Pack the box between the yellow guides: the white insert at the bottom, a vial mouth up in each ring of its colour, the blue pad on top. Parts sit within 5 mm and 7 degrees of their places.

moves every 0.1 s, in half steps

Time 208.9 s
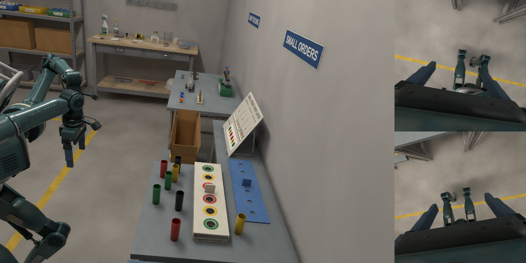C526 R407648472500600500502500400110e365605410 L378656549499600500502500400110e331604608

hold
R500498500 L500496500
R500488500e500488500 L500488500e500488500
R500476500e500476500 L500478500e500476500
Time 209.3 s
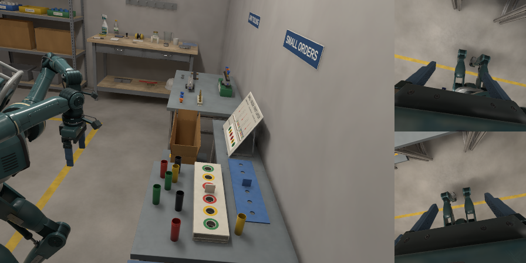C526 R407646472499600500502500400110e365604411 L378654549499600500502500400110e331603607

R500468500e500466500 L500468500e500466500
R500460500e500462500 L500460500e500462500
R500450500e499458502 L500450500e498458499
R500450500e499458502 L500450500e499458498
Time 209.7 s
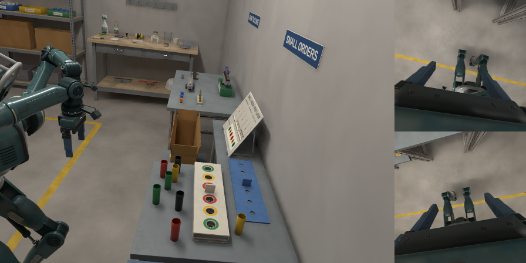C526 R407636471499600500502500400110e365596411 L378645549499600500502500400110e331595607

R500456500e499458502 L500456500e500458500
R500460500e500458500 L500460500e500458500
R500460500e500458500 L500460500e500458500
R500458500e500460500 L500458500e500458500
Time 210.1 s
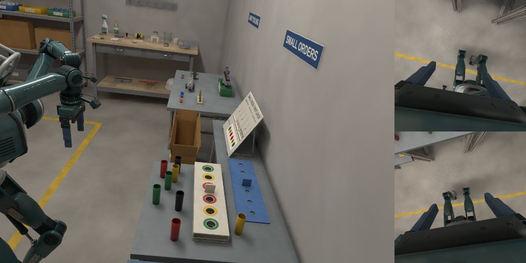C526 R407628472499600500502500400110e365587411 L378637549499600500502500400110e330586607

R500460500e500460500 L500460500e500460500
R500460500e500460500 L500460500e500460500
R500462500e500460500 L500462500e500460500
R500460500e500460500 L500460500e500460500
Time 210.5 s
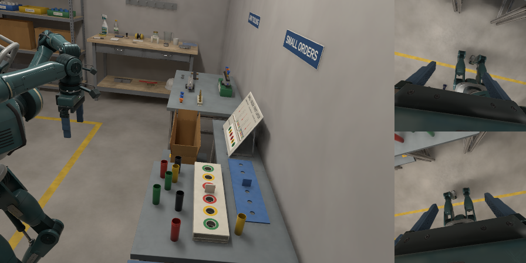C526 R407618472499600500502500400110e365578411 L378627549499600500502500400110e330577607

R500460500e500460500 L500460500e500460500
R500460500e500460500 L500460500e500460500
R500462500e500460500 L500460500e500460500
R500462500e500460500 L500462500e502460501
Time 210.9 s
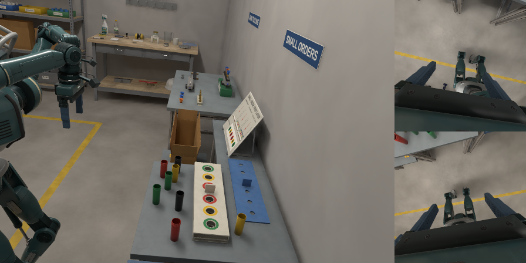C526 R407611471499600500502500400110e365570411 L378619549499600500502500400110e330569607

R500460500e500460500 L500460500e502460501
R500460500e500460500 L500460500e500460500
R500460500e500460500 L500462500e500460500
R500466500e501460498 L500466500e502460501
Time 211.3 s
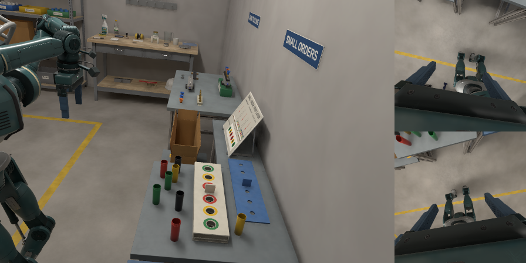C526 R407601472499600500502500400110e365561411 L378610549499600500502500400110e330560607

R500474500e503464497 L500474500e501464502
R500486500e502478499 L500486500e501478502
hold
hold
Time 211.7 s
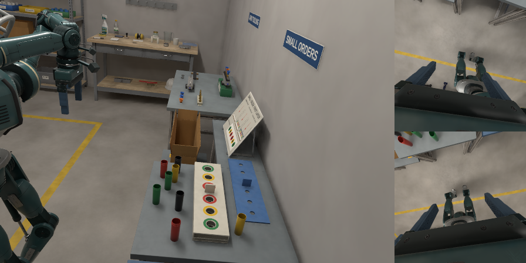C526 R407599472499600500502500400110e365556410 L378607549499600500502500400110e331555608

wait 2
L500498500
hold
L503498503498498499500
L507496510497492497500
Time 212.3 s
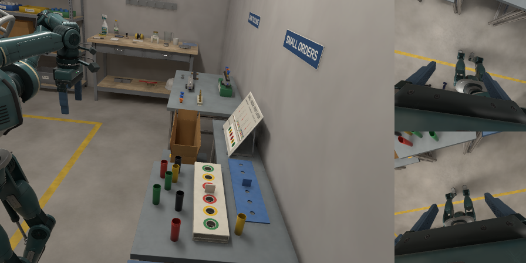C526 R407599471499600500502500400110e365556410 L379607549500600499503499400110e331555608

L512492518495486495500
L516488525493480494500e480508513
L519486534491474493500e474512518
L523484544488468492500e471520523
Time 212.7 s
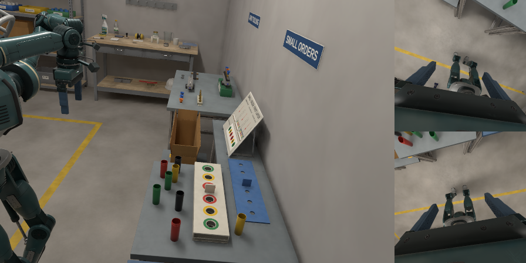C526 R407599471499600500502500400110e365556410 L382605555504600495517494402110e327558611

L525484551486464492500e469526529
L527484559484460491500e467532530
L529486568480456490500e464540534
L527490574477452492500e465548536
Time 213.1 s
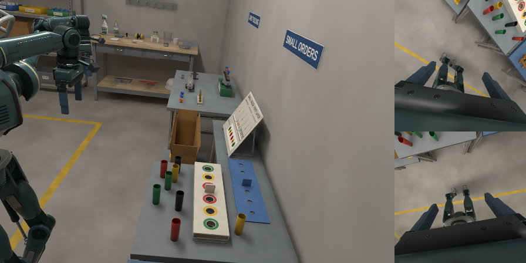C526 R407599471499600500502500400110e365556410 L388601569515597483548477415110e320565618

L528496580474450495500e468552535
L526506584472448496500e471562536
L526516586469448498500e476570535
L526526584466448501500e483574533
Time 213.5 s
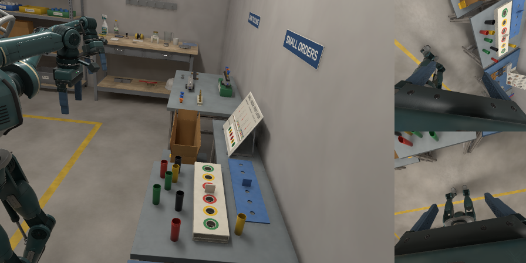C526 R407599472499600500502500400110e365556410 L393603585525592471572462442110e313578626

L530538579465450505500e492578529
L535552570464452509500e503582526
L538564558463454515500e515582521
L542572543464458517500e529584516
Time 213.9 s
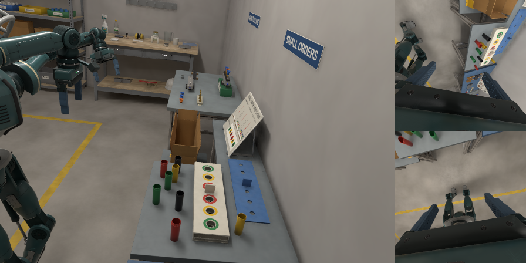C526 R407599472499600500502500400110e365556410 L401615602533584456590459488110e314596632

L547580525467462520500e536580512
L552586508470468525500e548578505
L552588492473472530500e558572500
L553588473479476531500e564558493
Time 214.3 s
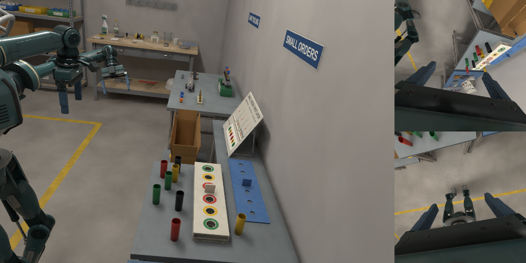C526 R407599472499600500502500400110e365555410 L412634602528579445596478518110e324614633

L555580459485482531500e570546486
L554574448491484533500e578540480
L552570440495486534500e582528475
L551562435502488532500e578514472
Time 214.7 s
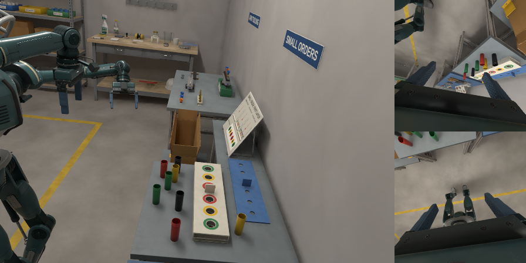C526 R407599472500600500502500400110e365556410 L424650591514581443595504530110e341622629

L549552435509490527500e582504467
L544542438514492525500e579494464
L541536441518492524500e575484461
L539526449524490519500e571476460
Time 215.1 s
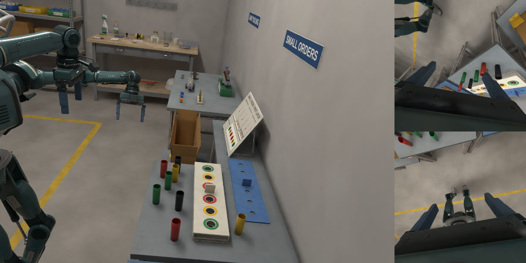C526 R407599472500600500502500400110e365556410 L433659577502588453591518537110e358621621

L537518456527490516500e561474459
L532512465528490512500e557466460
L530506473527490507500e548466461
L530498481528490504500e541464464
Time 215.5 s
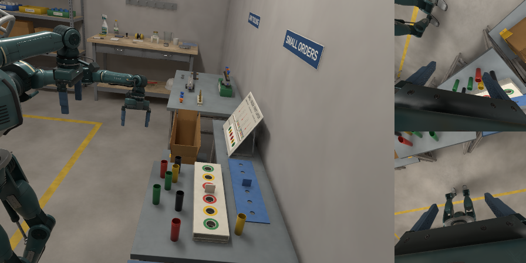C526 R407598472499600500502500400110e365556410 L440661570497596472587516547110e370615612

L528494487527490501500e534464466
L525492492527490501500e528468466
L522488496523490500500e525470470
L519488499521492498500e520474474
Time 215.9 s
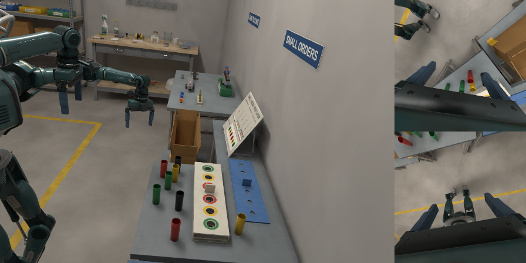C526 R407599471499600500502500400110e365556410 L446659569498600490583507556110e377608604

L516488500518494497500e514474479
L512490501513494497500e511476482
L510492503509496498500
L506494502504498499500
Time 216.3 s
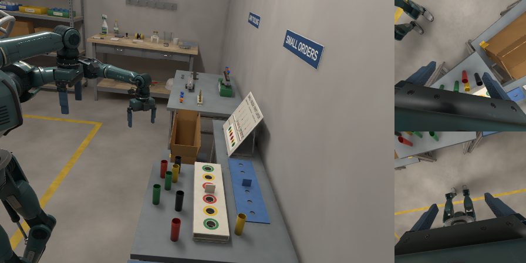C526 R407598471499600500502500400110e365556411 L448657569500600499581501559110e380603600

hold
L500500500
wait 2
B501501499
B504504494
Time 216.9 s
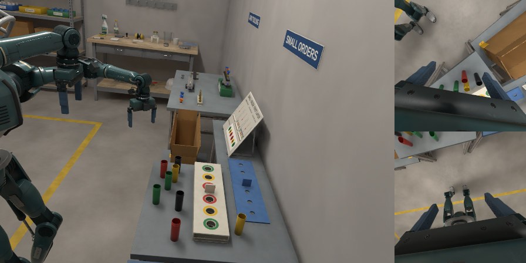C526 R407598471500600500502500400110e365556411 L449657569500600500581500559110e380603600

B509508487
B514513480
B519518473
B523522467
